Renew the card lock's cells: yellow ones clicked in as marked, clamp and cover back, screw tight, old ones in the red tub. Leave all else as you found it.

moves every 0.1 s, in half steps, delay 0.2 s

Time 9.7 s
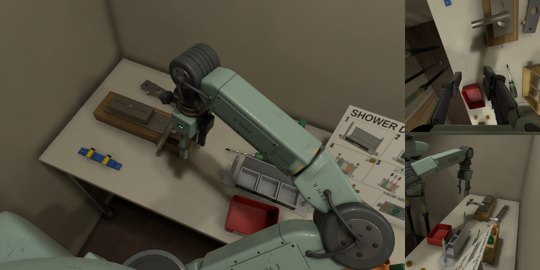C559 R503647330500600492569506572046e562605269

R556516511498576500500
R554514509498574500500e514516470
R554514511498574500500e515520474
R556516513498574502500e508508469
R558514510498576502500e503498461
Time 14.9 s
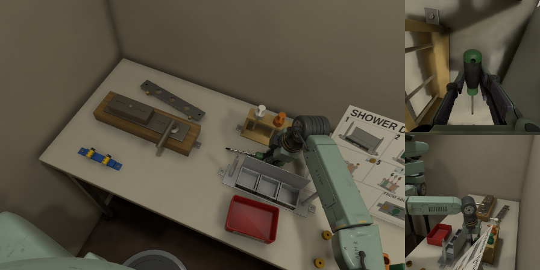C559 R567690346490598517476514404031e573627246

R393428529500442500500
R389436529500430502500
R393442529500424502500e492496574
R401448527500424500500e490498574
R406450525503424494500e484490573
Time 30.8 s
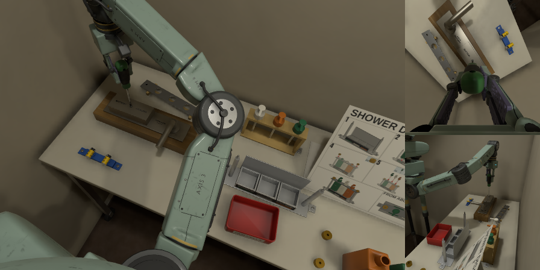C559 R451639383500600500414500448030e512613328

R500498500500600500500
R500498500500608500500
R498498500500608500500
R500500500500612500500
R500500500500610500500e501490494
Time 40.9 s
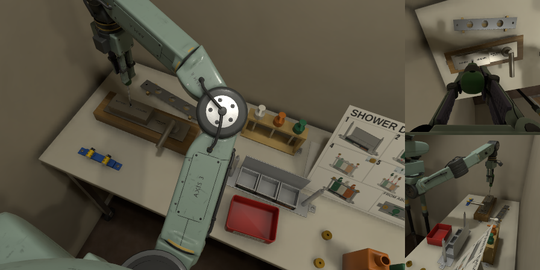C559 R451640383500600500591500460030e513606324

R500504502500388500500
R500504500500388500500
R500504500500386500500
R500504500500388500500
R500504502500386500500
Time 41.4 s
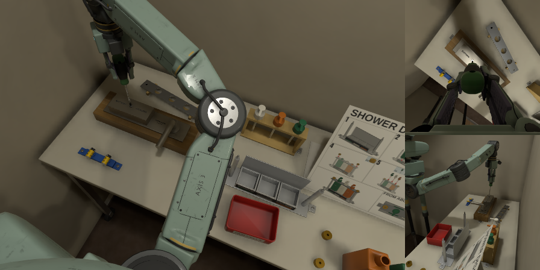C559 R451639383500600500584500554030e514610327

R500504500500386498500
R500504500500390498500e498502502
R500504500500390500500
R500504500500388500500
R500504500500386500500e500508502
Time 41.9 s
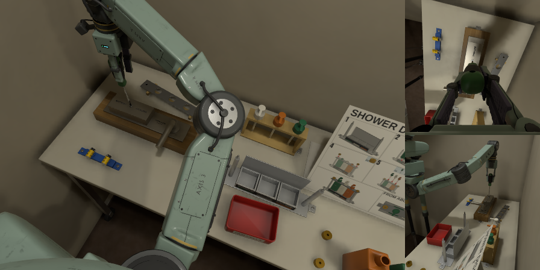C559 R451639383500600500500500600030e513613328

R500504500500388498500e499492496
R500504500500388500500
R502504502500390500500
R500504502500388500500e500500500
R500504500500388500500e501492496
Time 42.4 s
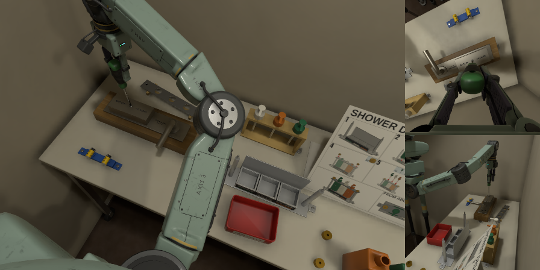C559 R451639383500600500416500555030e513614328

R500504500500388500500
R500504500500390500500
R500504502500408500500
R500502500500424500500
R500496502500456500500
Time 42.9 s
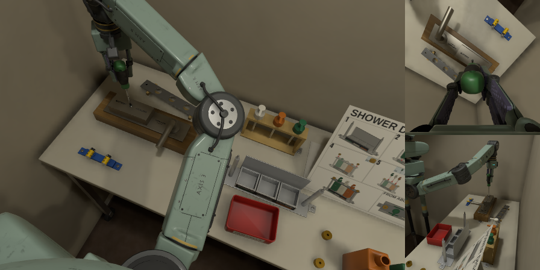C559 R451639383500600500407500464030e513614328

R500490500500488500500
R500488500500524500500
R500490498500554500500
R500496500500582500500
R500500500500600500500
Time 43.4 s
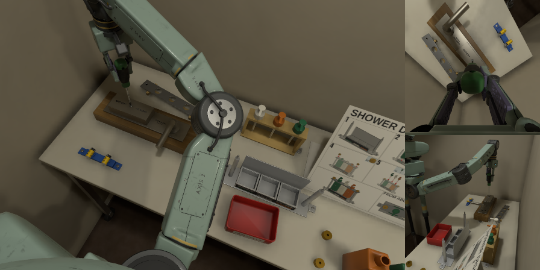C559 R451638383500600500407500463030e512613328

R498500500500610500500
R500500500500610500500
R500498502500612500500
R500498500500610500500
R500500500500610500500
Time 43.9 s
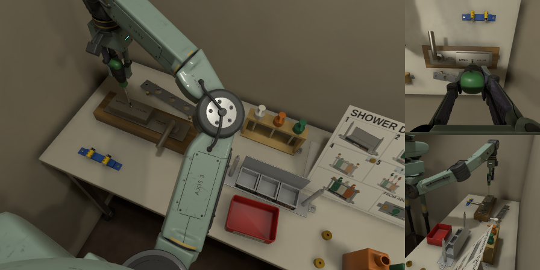C559 R451638383500600500416500555030e512609326

R500500500500610500500e501492496
R500500500500610500500
R500500500500612500500
R500498500500612500500
R500498502500612500500
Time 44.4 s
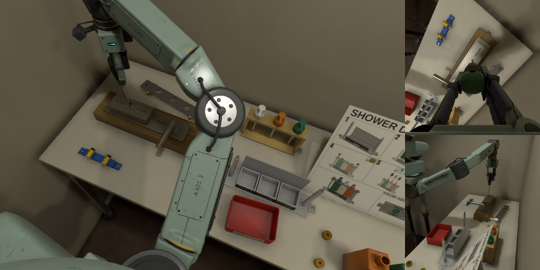C559 R451638383500600500499500600030e512606325

R500500502500610502500
R500500500500610500500e501496496
R502498500500612500500
R500500500500610500500e500496498
R502500500500612500500e502504502
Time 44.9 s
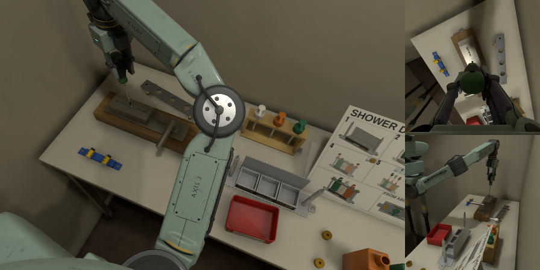C559 R451638384500600500583500556030e512603323

R500500500500610500500
R502500500500610500500e500496498
R500498498500610500500e500496498
R500498498500610500500e501506504
R500500500500606500500
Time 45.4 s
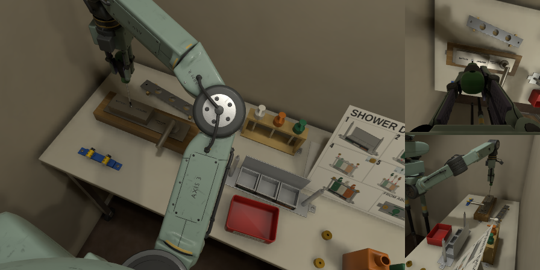C559 R451638383500600500591500459030e512602322

R500500500500592500500e500502502
R502498500500572498500e501508506
R500500500500542500500
hold
hold
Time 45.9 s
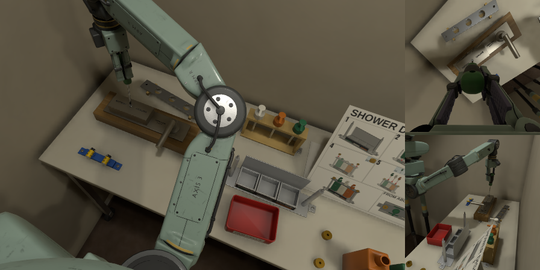C559 R451638383500600500542500409030e513603323

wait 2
R500502498
R500504498
R500508500
R500510500500496500500
R500508500500474500500
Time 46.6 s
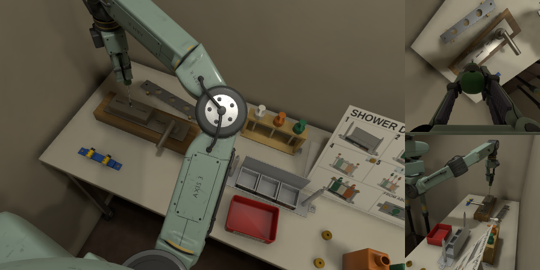C559 R451638383500600500541500409030e513604323

R500504500500448500500
R500502502500420500500
R500502502500398500500
R500502500500388500500
R500502500500388500500
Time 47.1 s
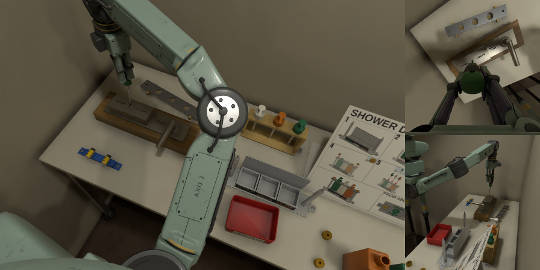C559 R451639383500600500576500434030e514607325

R500502500500390500500
R500502502500388500500
R500502500500388500500
R498502500500388498500
R498502500500390498500
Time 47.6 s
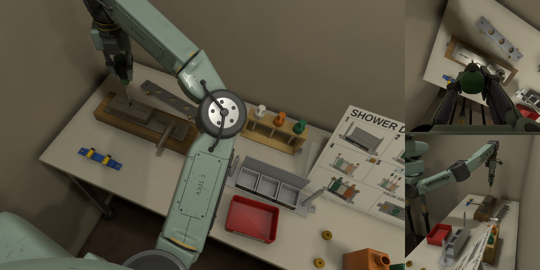C559 R451639383500600500596500528030e513611327

R500502500500388500500e500506502
R502502500498390500500
R500502500500390500500
R500502500500388500500e498504502
R500502500500388500500e501490496
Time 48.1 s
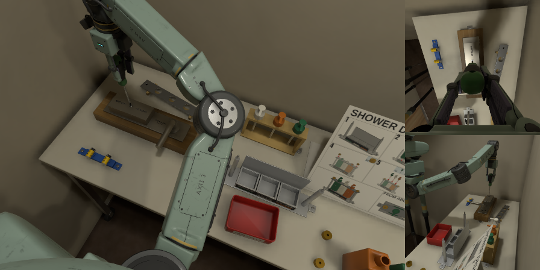C559 R451639383500600500529500596030e513614328

R500502500500390500500
R500502500500390500500
R500502500498390500500e500500500
R500502500498390500500e501492496
R500502500500390500500
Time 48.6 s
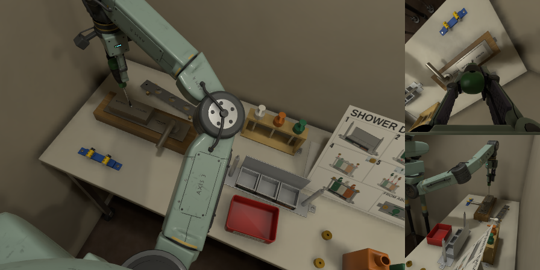C559 R451639383500600500435500576030e513613328

R500502500500388500500
R500502500500386500500e502504500
R500502500500392500500e501494496
R500502500500406500500
R500502502500428500500
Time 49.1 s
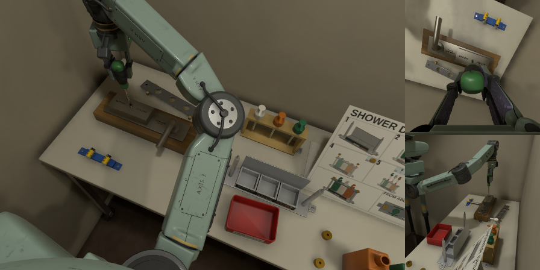C559 R451639383500600500401500486030e513613328

R500496502498458500500
R500488500500488500500
R500486498500524500500
R500492498500554500500
R500498500500582500500
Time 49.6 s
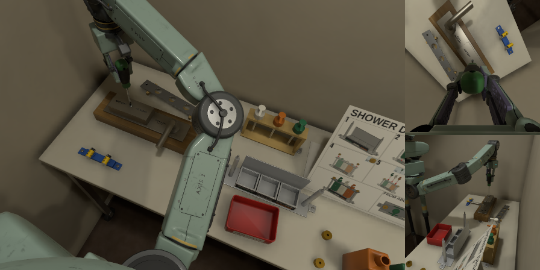C559 R451638383500600500415500448030e512613328

R500500502500600500500
R500498500500608500500
R500498500500612500500
R498500500500612500500
R500500500500610500500
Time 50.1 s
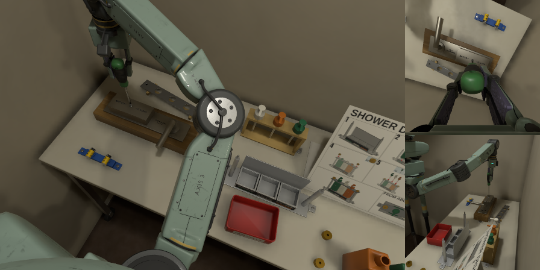C559 R451637383500600500403500526030e513609326

R500498500500610500500e499488494
R500498500500610500500
R500500502500610500500
R500500502500610500500
R500500500500610502500
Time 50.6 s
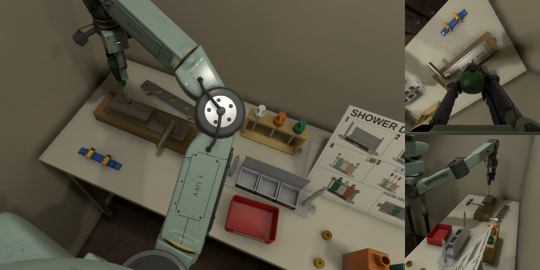C559 R451637383500600500469500595030e512605324

R500498500500610500500e501490494
R500498500500610500500e500498500
R500500500500610500500
R502500500500610500500e502504502
R502498500500612500500
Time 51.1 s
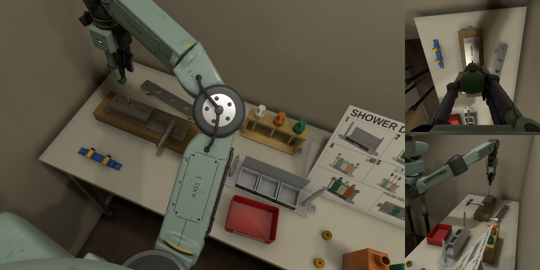C559 R451637383500600500562500578030e512602322

R500500500500610500500e500504502
R500500500500612500500e500502502
R500500500500610500500
R502500500500610500500e499494496
R500500498500610500500e501508504
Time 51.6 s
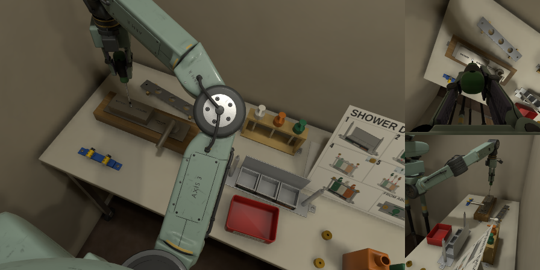C559 R451637383500600500599500490030e512602322

R500500500500606500500
R500500500500594500500e498494498
R500498500500574500500
R500498498500542500500
R500498500500516500500
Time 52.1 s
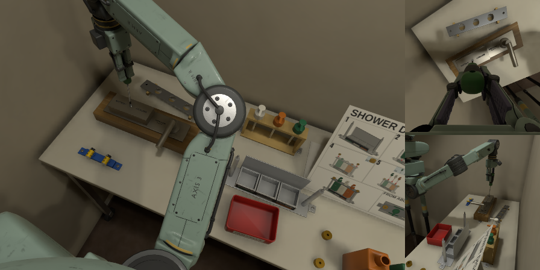C559 R451637383500600500553500415030e512601322

R500500500
hold
R500500500500500500500
hold
R500502500
R500504500
R500508500
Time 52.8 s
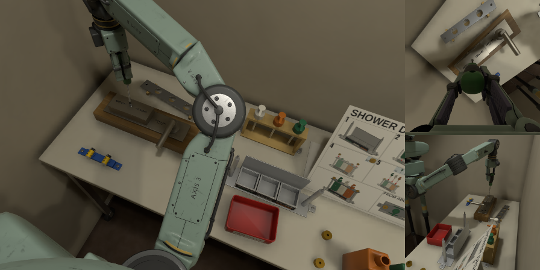C559 R451637383500600500542500409030e512601322

R500512500
R502510500500486500500
R502506500500462500500
R500504500500432500500
R500504502500406498500
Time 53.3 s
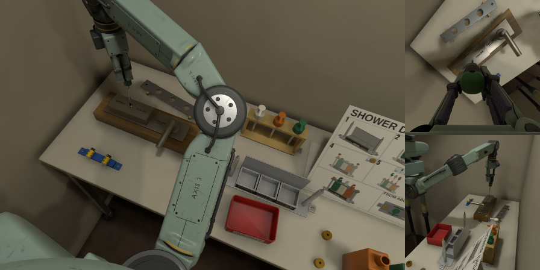C559 R451639383500600500548500412030e513602322

R498504502500392498500
R500504502498390500500
R500504500500390500500
R500504500500388500500
R500504500500390500500
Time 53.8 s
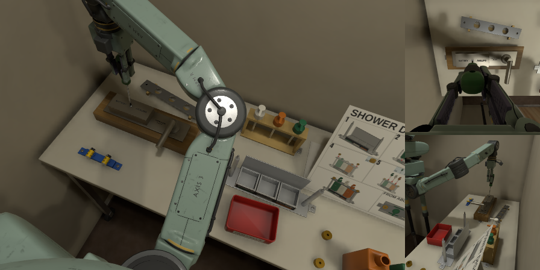C559 R451639384500600500598500479030e513607325

R500504500498388500500
R500504500500388500500
R500504500500386500500
R500504500500388500500
R500504500500388498500
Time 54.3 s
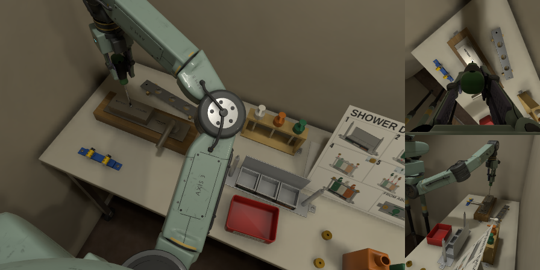C559 R451639383500600500571500570030e513612327

R500504500500390498500e500500500
R500504500500386500500
R502504502498390500500
R500504502498388500500e498498500
R500504500500386500500
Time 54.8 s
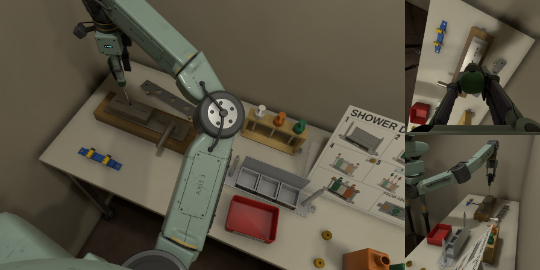C559 R451639383500600500481499598030e513613328

R500504498500386500500
R500504500500390500500
R500504500500390500500e502494498
R500504500500388500500
R502504500500388500500e502500500
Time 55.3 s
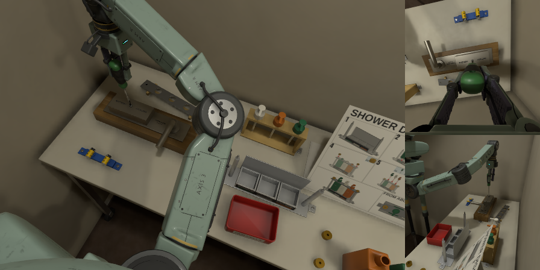C559 R451639383500600500407500537030e513613328

R500504502498398500500
R500504502500414500500
R500500500500442500500
R500492500500474500500
R500488500500508500500
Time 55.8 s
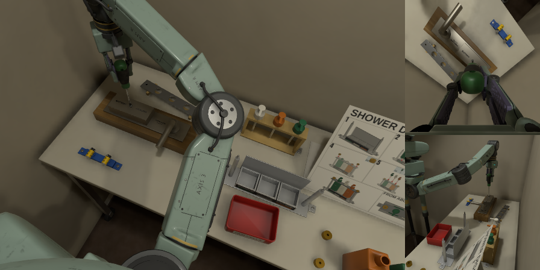C559 R451639383500600500412500453030e513615329

R500488500500540500500
R500494500500570500500
R500498500500592500500
R500500500500608500500
R500500500500612500500
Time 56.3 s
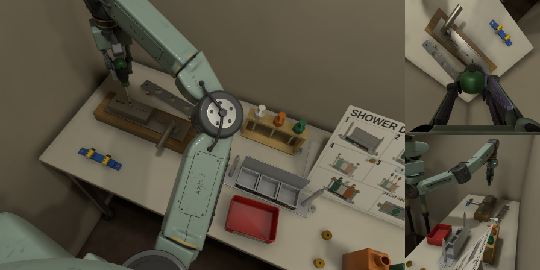C559 R451637383500600500402500480030e512612328

R500500500500612500500
R500498500500612500500
R500498500500602500500
R500498500500586500500
R500500500500558502500e500500502
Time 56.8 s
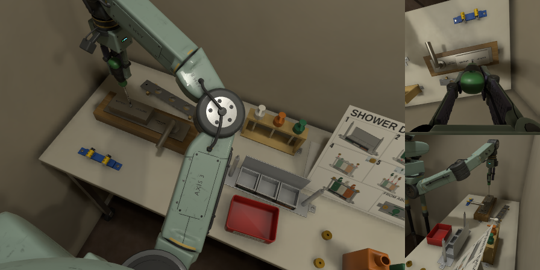C559 R451637383500600500431500572030e512607325

R500500500500528502500
hold
hold
hold
hold
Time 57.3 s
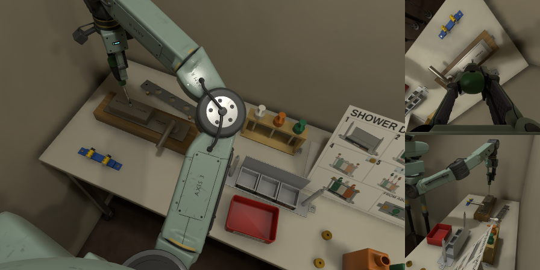C559 R451637383500600500459500591030e513607325

R500504500
R500506500
R500510500
R500512500500496500500
R500508500500476500500
R500504500500450500500
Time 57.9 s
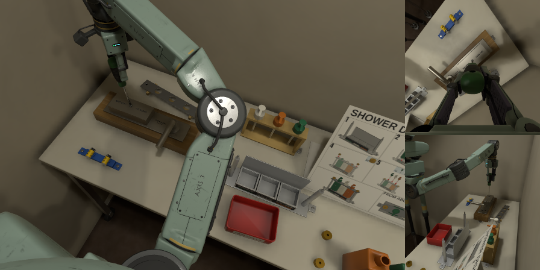C559 R451639383500600500458500591030e513608326

R500504500500422498500
R500504500500406498500
R500504500498410500500
R500504502498428500500
R500504500500456500500
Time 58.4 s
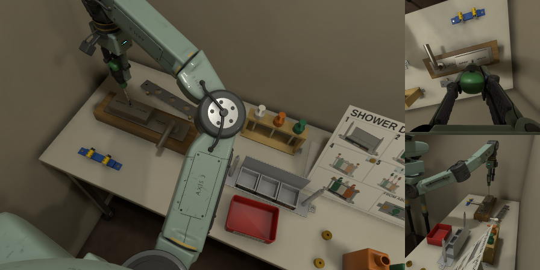C559 R451639383500600500412500548030e513611327

hold
hold
hold
R508476497498506500500
R519452489498518500500
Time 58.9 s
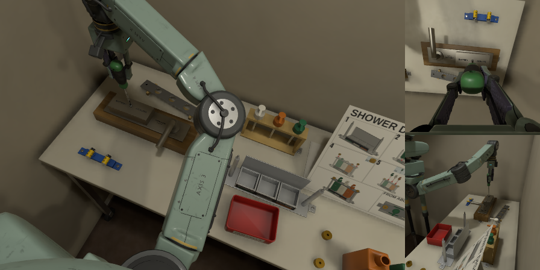C559 R451639383500600500405500530030e513612327

R541454474500544500500
R557478462500568500500
R563496461500582500500
R560498464498586500500
R552496465498586500500
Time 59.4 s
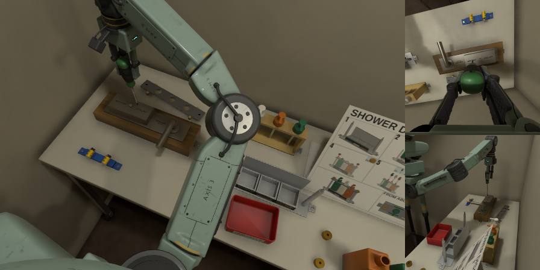C559 R461632377500600501427499568030e523607321

R548496467498584500500
R547498472500584500500
R547500472500586500500
R545498472498586500500
R545498472498586500500e534494465
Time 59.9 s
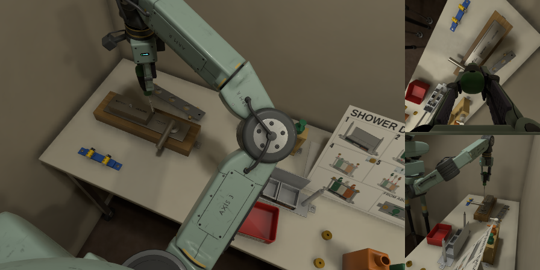C559 R474632368500600501494499600030e535602309

R541498474498582500500e532500469
R543500474500584500500e531496463
R543502472500586500500e534502465
R544506470498586498500e533500461
R545518472494584497500e528500466
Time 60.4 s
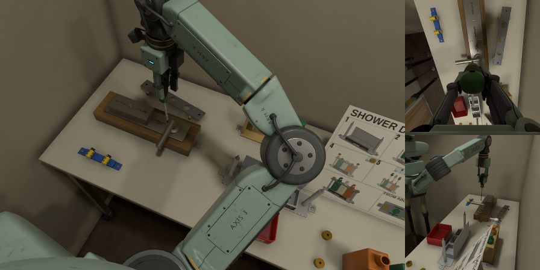C559 R485631361500600501565500576030e544600299

R545530472489582495500e527510476
R548538469485584494500e525510474
R550542467479582495500
R553546463475582497500
R557550460472578502500
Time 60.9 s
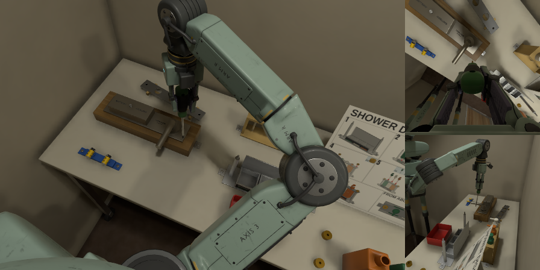C559 R497639353501599489599501511030e551601291

R569558454466564505500
R576566449465546509500
R572574452471526510500
R557572460481508507500
R533560477488500504500
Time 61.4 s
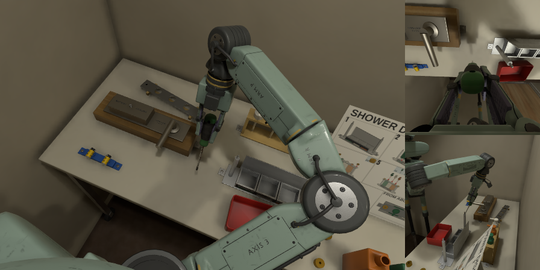C559 R515655341485593465592501462030e560608280

R513544492
R500522500
hold
R500500500
hold
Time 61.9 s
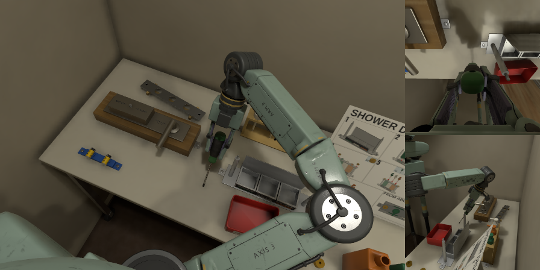C559 R519665338483590461592500462030e564614279

R502502502502500500506
R503508510504500497500
R506514517506500497500
R509520525508500497500
R512522529510500497500
R512526531511500494500
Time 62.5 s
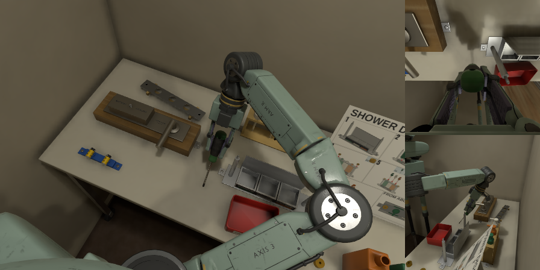C559 R520667340484591463592500461031e564615280

R512528531511500494500
R512532533511500494500
R512534531512500496500
R512538529514500496500
R512540527513500494500
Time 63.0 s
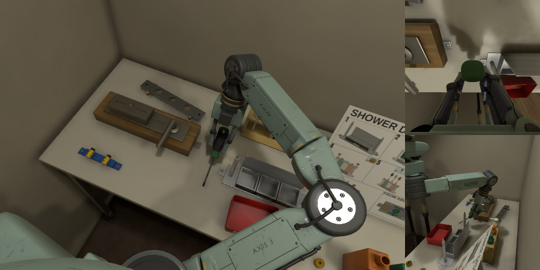C559 R523674348488595471592500461031e564618282

R511542525513500494500
R509542521511500494500
R506544517511500494500
R506542515511500494500
R504540512512500496500
